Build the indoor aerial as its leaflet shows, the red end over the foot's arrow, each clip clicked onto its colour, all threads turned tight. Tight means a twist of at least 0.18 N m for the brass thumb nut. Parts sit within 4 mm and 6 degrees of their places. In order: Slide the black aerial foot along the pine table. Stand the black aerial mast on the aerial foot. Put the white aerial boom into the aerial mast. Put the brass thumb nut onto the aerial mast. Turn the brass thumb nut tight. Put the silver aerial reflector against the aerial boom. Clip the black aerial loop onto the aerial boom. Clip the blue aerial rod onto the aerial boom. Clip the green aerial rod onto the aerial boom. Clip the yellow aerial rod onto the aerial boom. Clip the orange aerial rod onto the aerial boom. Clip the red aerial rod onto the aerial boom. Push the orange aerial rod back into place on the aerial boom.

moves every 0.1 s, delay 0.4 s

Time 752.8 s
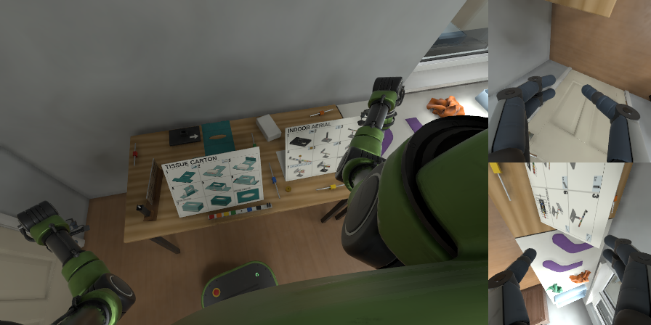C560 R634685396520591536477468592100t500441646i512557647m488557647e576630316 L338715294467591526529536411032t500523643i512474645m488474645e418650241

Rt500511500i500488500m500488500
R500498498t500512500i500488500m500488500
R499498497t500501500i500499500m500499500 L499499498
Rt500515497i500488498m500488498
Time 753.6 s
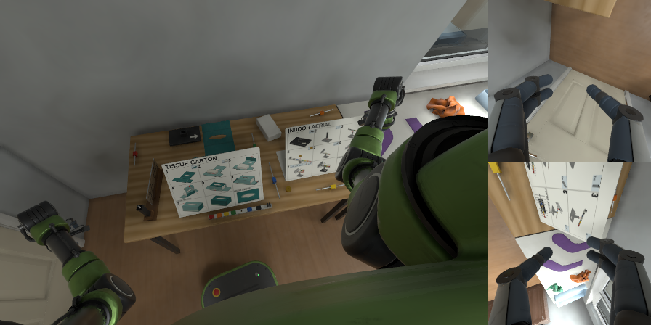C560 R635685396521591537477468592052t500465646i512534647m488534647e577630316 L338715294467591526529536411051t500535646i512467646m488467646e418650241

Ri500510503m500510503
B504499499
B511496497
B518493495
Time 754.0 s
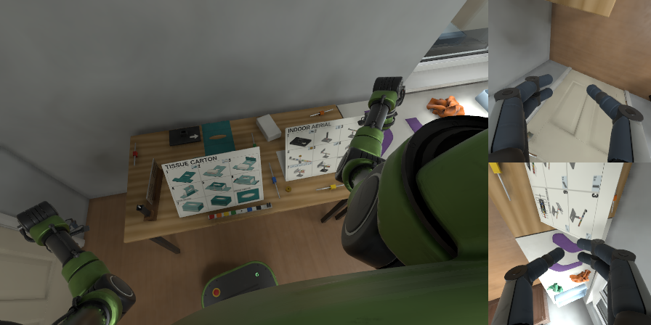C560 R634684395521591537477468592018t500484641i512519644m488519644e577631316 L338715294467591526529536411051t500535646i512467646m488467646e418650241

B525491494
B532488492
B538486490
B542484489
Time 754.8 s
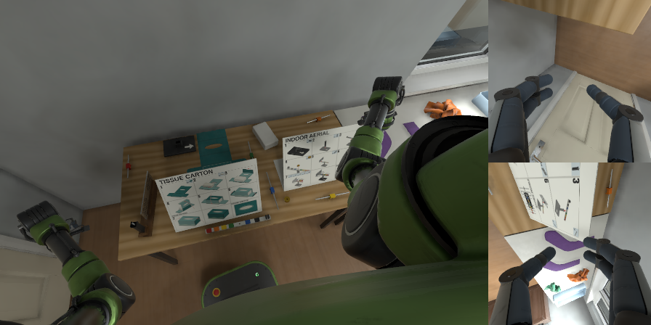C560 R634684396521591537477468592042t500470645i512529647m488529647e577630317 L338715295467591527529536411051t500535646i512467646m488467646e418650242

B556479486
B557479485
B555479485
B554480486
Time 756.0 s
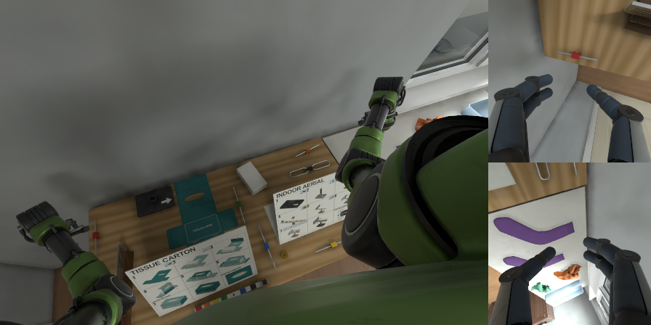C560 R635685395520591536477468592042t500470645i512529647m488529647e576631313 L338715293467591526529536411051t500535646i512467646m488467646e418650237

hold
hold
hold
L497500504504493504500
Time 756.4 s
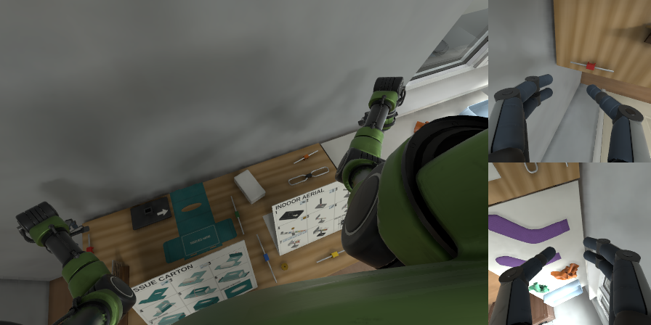C560 R635685395521591536477468592042t500470645i512529647m488529647e576631313 L338715293467591526529536411051t500535646i512467646m488467646e418650238

L494500511508485508500
L490499515512477512500
L489498515514472513500
L489496512516469513500
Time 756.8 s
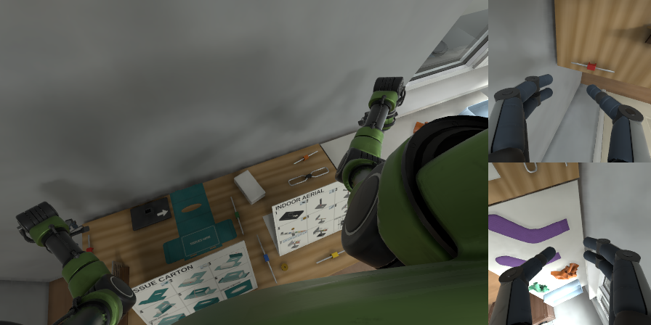C560 R635684395521591537477468592042t500470645i512529647m488529647e577631316 L338715294467591527529537412051t500535646i512467646m488467646e418650241

L489495508517468512500
L490495505517467511500
L492496503518467509500
L495497501518466507500
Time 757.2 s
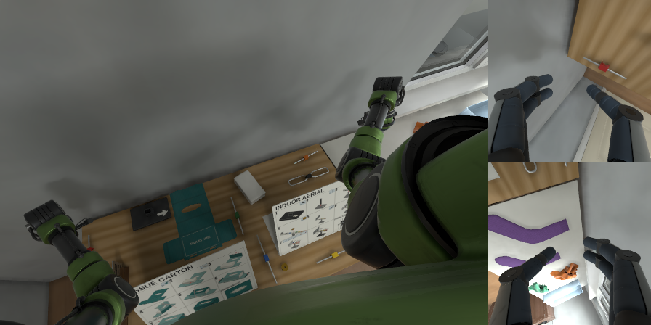C560 R634685395521591536477468592042t500470645i512529647m488529647e577631316 L335715298452583527542549424052t500535646i512467646m488467646e420651240

L497498500518466506500
L499499498518466504500
L502500497519466503500
L504501496519466502500
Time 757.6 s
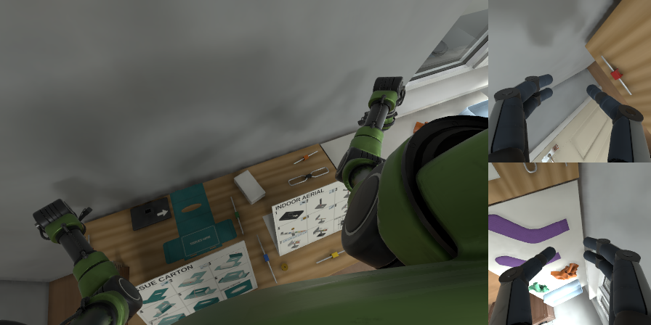C560 R635684395521591537477468592042t500470645i512529647m488529647e577631316 L331713301431570519559569459052t500535646i512467646m488467646e422651240

L507503496519467501500
L509505496519467499500
L512506497519467498500
L514507498520467496500
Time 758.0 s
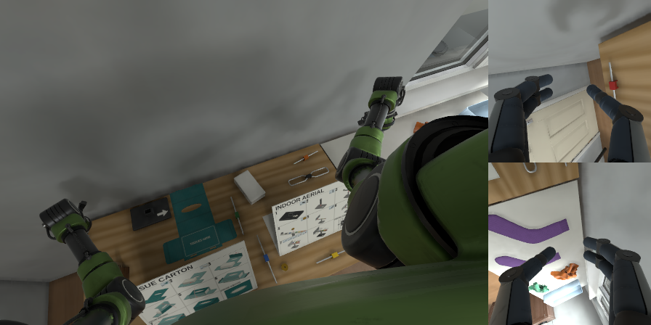C560 R634685395521591537477468592042t500470645i512529647m488529647e577631316 L331713300424564506564577493052t500535646i512467646m488467646e424652239

L516508499520467495500
L518510501520467494500
L520511502519467493500
L523512504519468491500
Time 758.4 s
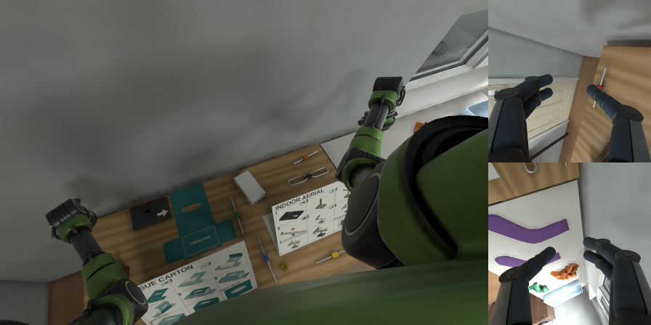C560 R634685395521591537477468592042t500470645i512529647m488529647e577631316 L334714299425565488557572538052t500535646i512467646m488467646e425652238

L525512507520468490500
L526512509520469489500
L528512512520469488500
L529511515520470486500
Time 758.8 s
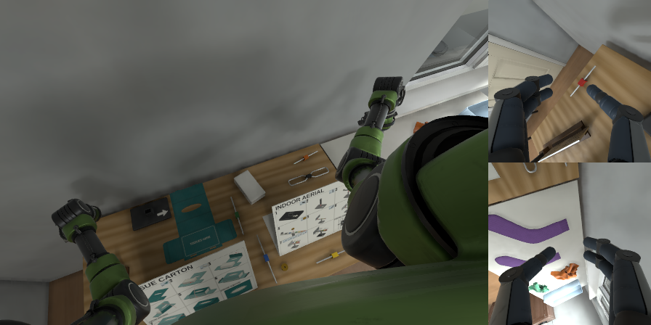C560 R634685395521591537477468592042t500470645i512529647m488529647e577631316 L340718300437574477541556572052t500535646i512467646m488467646e427653237

L531511518520470485500
L532510521520470484500
L534509523519471483500
L536507526519472482500
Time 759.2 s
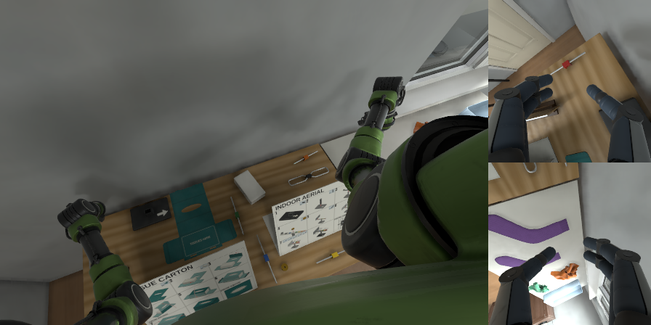C560 R634685395521591537477468592042t500470645i512529647m488529647e577631316 L350722303456586476516534593052t500535646i512467646m488467646e428653237

L538506529519474482500
L542508532515479485500
L547513534511486488500
L548523534506493493500
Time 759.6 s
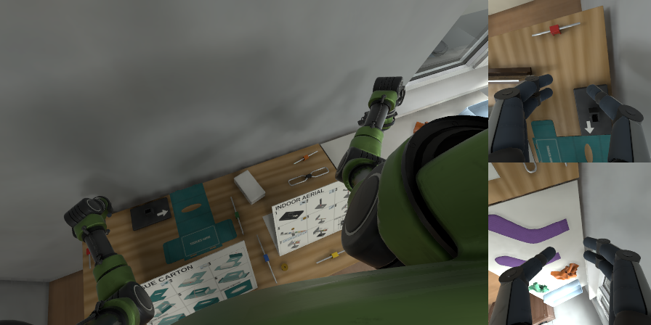C560 R634685395521591537477468592042t500470645i512529647m488529647e576631316 L361726310480597485488512598052t500535646i512467646m488467646e429653236

L546532532
L534537524
L521537514
L509528506
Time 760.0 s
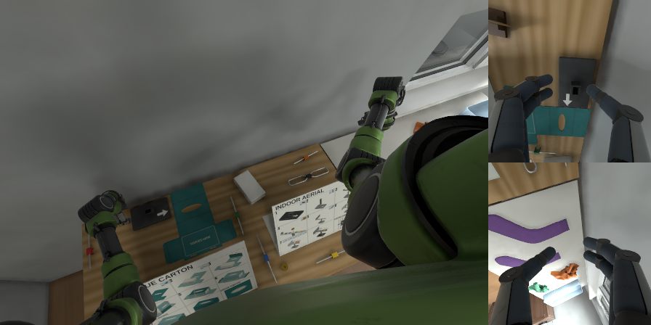C560 R634684395521591537477468592042t500470645i512529647m488529647e577631316 L374728320497600498468501595052t500535646i512467646m488467646e431653236

L503517501
hold
hold
hold
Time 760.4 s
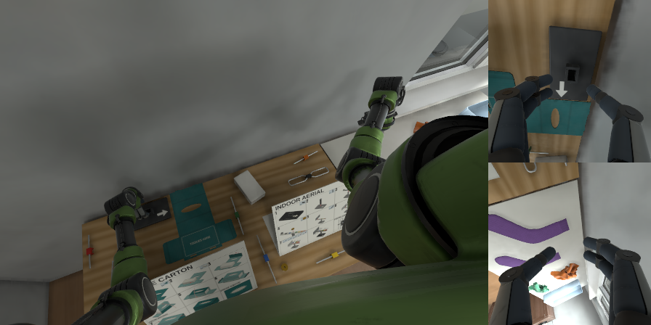C560 R634685395521591537477468592042t500470645i512529647m488529647e576631316 L386739329500600500465500594052t500535646i512467646m488467646e431652241

hold
hold
hold
hold
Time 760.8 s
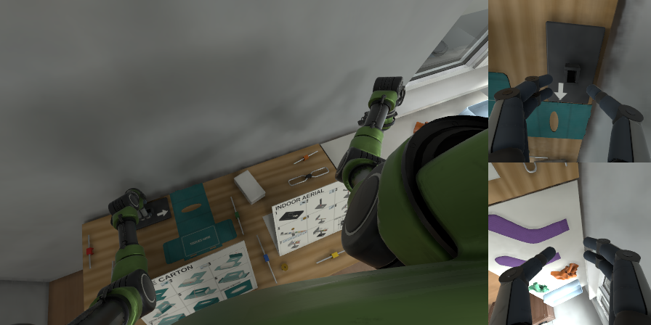C560 R634684395521591537477468592042t500470645i512529647m488529647e576631316 L387744330500600500465500594052t500535646i512467646m488467646e430652243

hold
L499499499
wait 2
L497507500
L495515500
L495524500
L495527501t500497500i500502500m500502500
L497525500t500492498i500506499m500506499
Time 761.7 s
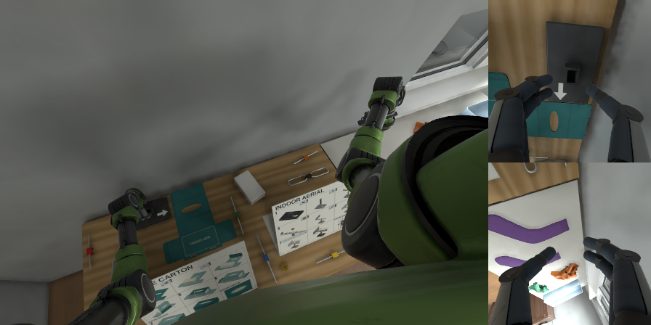C560 R634685395520591537477468592042t500470645i512529647m488529647e576631316 L387744330500600500465500594052t500535646i512467646m488467646e430652243

L498519499t500497500i500502500m500502500
L500511498t500488498i500509499m500509499
L500505498t500502501i500499501m500499501
hold
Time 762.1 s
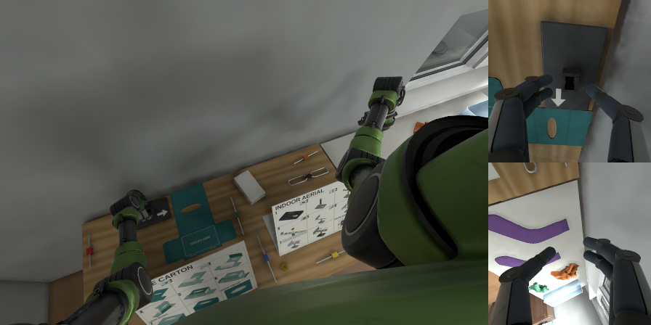C560 R634685395520591537477468592042t500470645i512529647m488529647e576631316 L386750330500600500466500594051t500535646i512467646m488467646e427650248

Lt500498501i500503501m500503501
L500499499500500499500t500492500i500511500m500511500
Lt500496499i500503499m500503499
Lt500486496i500511497m500511497
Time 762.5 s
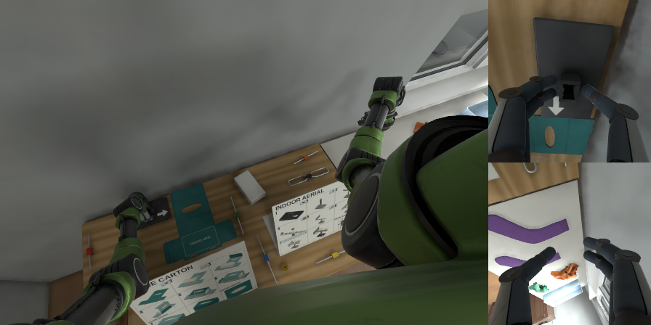C560 R634685395521591537477468592042t500470645i512529647m488529647e576631315 L386755330500600500465500594036t500526645i512473646m488473646e425649252

Lt500497500i500501500m500502500
Lt500489497i500510498m500510498
Lt500480491i500519494m500518494
Lt500472486i500525490m500525490
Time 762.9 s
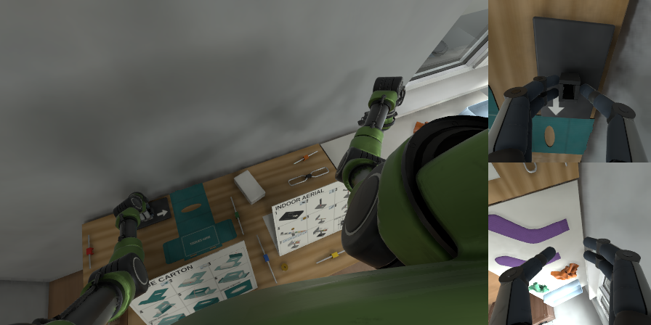C560 R634685395520591537477468592042t500470645i512529647m488529647e576631316 L386755330500600500465500594029t500524645i512477647m488477647e425649252

Lt500473486m500523490
L499495499t500473486i500524490m500524490
L499492498
L499491498
hold
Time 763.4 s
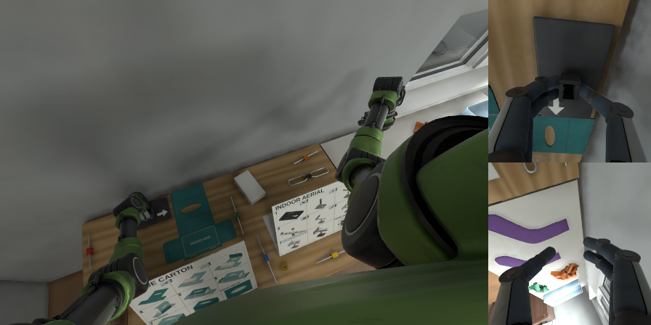C560 R634685395520591537477468592042t500470645i512529647m488529647e576631316 L386755330501600500465500594023t500520644i512480646m488480646e425648252

hold
hold
L499492500
hold
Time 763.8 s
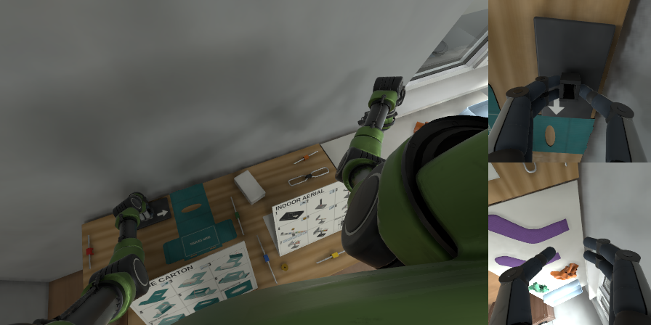C560 R635684395521591536477468592042t500470645i512529647m488529647e577631315 L386755329501600499465501594023t500520644i512480646m488480646e426649251

L499492498
L501493492
L503493482
L505494471
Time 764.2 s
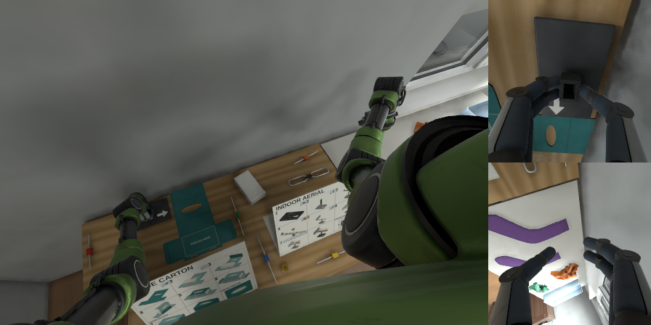C560 R635684395521591537477468592042t500470645i512529647m488529647e577631315 L387755329501600499466501594023t500520644i512480646m488480646e426649250

L507495462
L508496457t500470485i500521491m500521491
L509497459500500500500
L508498463m500519492
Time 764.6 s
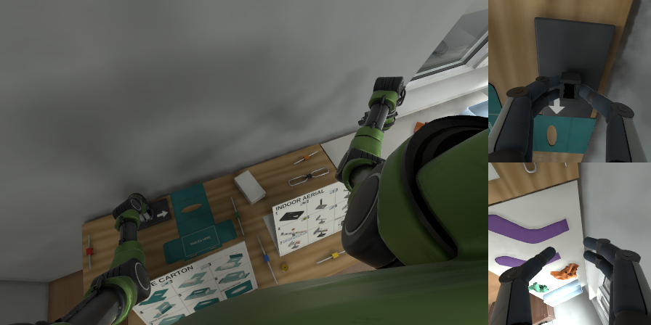C560 R635684395521591536477468592042t500470645i512529647m488529647e577631314 L387755327501600500465500594023t500521644i512481646m488481646e427650247

L506501470
L505503478
L503504485
hold
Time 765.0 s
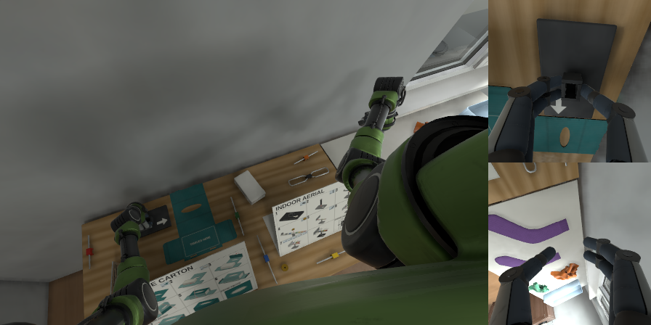C560 R635684395521591537477468592042t500470645i512529647m488529647e577631314 L388754317500600500465500594023t500522645i512483646m488483646e433653236

Li500518492m500517493
hold
hold
hold
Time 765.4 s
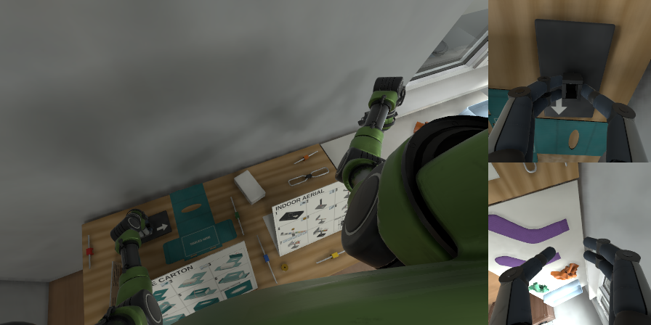C560 R635685395521591536477468592042t500470645i512529647m488529647e577631315 L389755311500600501465499594023t500523645i512483645m488484645e435654231

L501502497
L499501501t500475489i500514495m500513495
L499500502t500492498i500505499m500505499
L499500501t500502500i500501500m500501500
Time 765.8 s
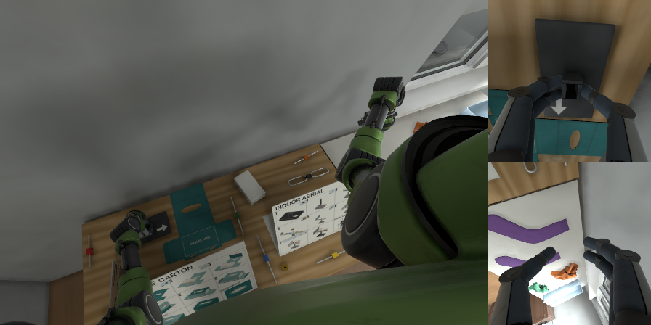C560 R634685395521591537477468592042t500470645i512529647m488529647e576631315 L389755311500600501465499594023t500523645i512483645m488484645e435654231

Lt500503501i500499500m500499500
Lt500504500i500498499m500498499
Lt500504500i500497499m500497499
Lt500511500i500486500m500486500
